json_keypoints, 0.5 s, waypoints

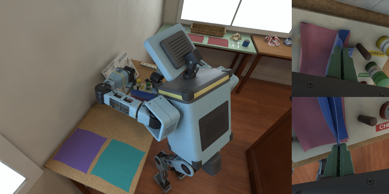R 373 -16 918, 12 -18 -98, 57 -79 22, 2. L 546 106 916, 13 -17 -98, 56 -80 21, 2. Base. Camera -288 589 1749, 57 -43 -69, -58 -81 3
{"right": {"points": [357.8, 6.5, 1035.0, 366.4, -6.7, 915.5, 379.1, -24.4, 920.5]}, "left": {"points": [530.7, 126.4, 1033.5, 552.2, 97.3, 918.6, 539.9, 114.7, 913.9]}, "base": [0.0, 0.0, 0.000]}

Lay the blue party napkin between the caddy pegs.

{"right": {"points": [335.4, 38.8, 1007.4, 352.0, 13.5, 890.9, 363.0, -1.8, 897.5]}, "left": {"points": [508.5, 159.4, 1006.9, 536.4, 120.5, 896.4, 525.5, 135.9, 890.0]}, "base": [0.0, 0.1, 0.000]}
